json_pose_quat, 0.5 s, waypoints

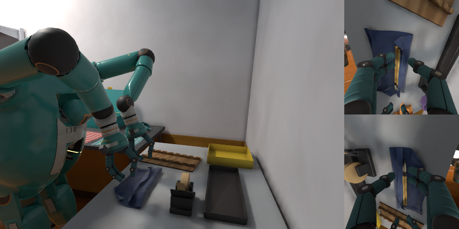R 390 -109 86, 37 -1 -93, -93 3 -37, 26, tips 0 -22 145, 12 21 147, -12 21 146. L 401 81 85, 38 -2 -92, 92 -2 38, 26, tips 0 22 145, 12 -21 146, -12 -21 147. Base. Camera 640 -789 420, -15 98 -17, 99 15 5
{"right": {"position": [0.390, -0.109, 0.086], "rotation": [0.132, -0.684, 0.705, -0.134], "gripper": 0.026, "thumb": [0.000, -0.022, 0.145], "index": [0.012, 0.021, 0.147], "middle": [-0.012, 0.021, 0.146]}, "left": {"position": [0.401, 0.081, 0.085], "rotation": [0.143, 0.700, 0.686, 0.135], "gripper": 0.026, "thumb": [0.000, 0.022, 0.145], "index": [0.012, -0.021, 0.146], "middle": [-0.012, -0.021, 0.147]}, "base": [0.000, 0.000, 0.000]}

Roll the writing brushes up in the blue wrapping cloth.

{"right": {"position": [0.422, -0.082, 0.054], "rotation": [-0.044, -0.694, 0.717, 0.045], "index": [0.012, 0.022, 0.147]}, "left": {"position": [0.428, 0.060, 0.050], "rotation": [-0.041, 0.714, 0.698, -0.042], "gripper": 0.027}}
